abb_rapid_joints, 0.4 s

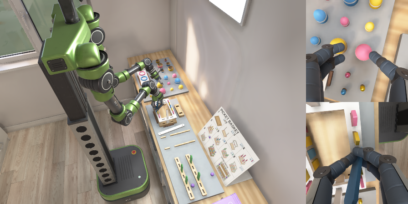R joints -49 9 82 150 74 51, 416 80 882, -11 -12 -99, -99 2 11, 0, tips 0 -8 145, 12 1 144, -12 6 146. L joints 27 0 92 40 -82 57, 530 367 904, 45 18 -88, 16 -98 -12, 43, tips 0 31 145, 12 -30 146, -12 -29 146. Torso joints 769. Base. Camera 178 -983 2070, 13 69 -71, 96 -26 -7
T_ROB_R: MoveAbsJ [-48.6,8.6,81.9,149.6,73.5,51.4], vmax, fine, tool0;
T_ROB_R: g_MoveTo 0.0;
T_ROB_R: Set_thumb [0.0,-7.6,144.6];
T_ROB_R: Set_index [11.5,0.8,144.3];
T_ROB_R: Set_middle [-11.5,6.5,146.1];
T_ROB_L: MoveAbsJ [27.3,-0.3,92.2,40.3,-81.6,57.5], vmax, fine, tool0;
T_ROB_L: g_MoveTo 43.4;
T_ROB_L: Set_thumb [0.0,30.9,145.3];
T_ROB_L: Set_index [11.5,-30.0,146.3];
T_ROB_L: Set_middle [-11.5,-29.3,146.1];
Set_torso [768.9];
Set_base [0.0,0.0,0.0];

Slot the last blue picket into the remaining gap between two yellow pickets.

T_ROB_R: MoveAbsJ [-48.5,8.7,82.6,149.8,74.1,51.0], vmax, fine, tool0;
T_ROB_R: Set_thumb [0.0,-2.5,142.4];
T_ROB_R: Set_index [11.5,-1.7,143.1];
T_ROB_R: Set_middle [-11.5,-2.6,142.4];
T_ROB_L: g_MoveTo 43.7;
T_ROB_L: Set_thumb [0.0,31.2,145.0];
T_ROB_L: Set_index [11.5,-30.4,146.3];
T_ROB_L: Set_middle [-11.5,-29.4,146.1];
Set_base [0.1,0.1,0.0];
